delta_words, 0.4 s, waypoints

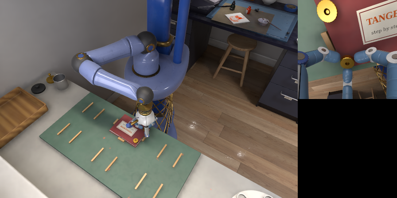R -12 917 612, 1 100 0, -14 0 99, 27, tips 0 -22 132, 19 11 132, -18 11 132. Base. Camera 949, 0 75 66, 100 0 0

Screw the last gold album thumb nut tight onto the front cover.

R right 0 ccw 56 open 1t500500501i500500500m498501501 B500500500
